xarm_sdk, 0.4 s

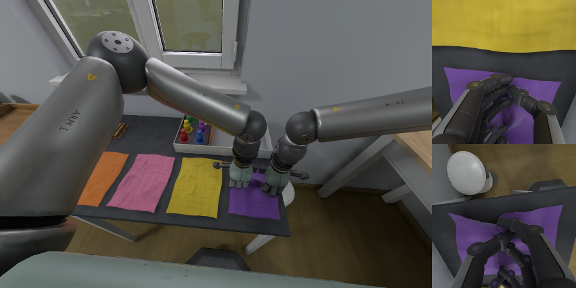R 410 -173 27, 0 0 -100, -100 5 0, 0, tips 0 8 138, 23 -2 142, 0 19 146, -23 -9 142. L 418 -55 26, -1 0 -100, 100 -6 -1, 0, tips 0 16 143, 23 5 141, 0 0 145, -23 10 141. Base. Head 5 48. Camera 133 5 570, 66 6 -75, 9 -100 0
right.set_servo_cartesian([410.0, -173.0, 26.7, 179.8, -0.1, -93.1])
right.set_gripper_position(0)
right.move_thumb(0.0, 8.2, 138.1)
right.move_index(23.0, -1.9, 142.0)
right.move_middle(0.0, 19.2, 145.9)
right.move_ring(-23.0, -8.8, 142.2)
left.set_servo_cartesian([417.6, -55.2, 26.1, -179.5, -0.2, 86.5])
left.set_gripper_position(0)
left.move_thumb(0.0, 16.3, 142.8)
left.move_index(23.0, 5.0, 140.8)
left.move_middle(0.0, -0.3, 145.0)
left.move_ring(-23.0, 10.1, 141.3)
base.move(0.0, 0.0, 0.0)
head.move(4.9, 48.0)

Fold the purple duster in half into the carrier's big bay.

right.set_servo_cartesian([409.7, -172.9, 47.8, 179.8, -0.2, -93.1])
right.move_thumb(0.0, 17.6, 131.8)
right.move_index(23.0, -3.2, 140.9)
right.move_middle(0.0, 6.9, 141.7)
right.move_ring(-23.0, -12.9, 139.6)
left.set_servo_cartesian([417.0, -54.8, 47.2, -179.5, -0.2, 86.6])
left.move_thumb(0.0, -2.5, 133.5)
left.move_index(23.0, 4.7, 140.8)
left.move_middle(0.0, 12.8, 139.4)
left.move_ring(-23.0, 13.0, 139.5)
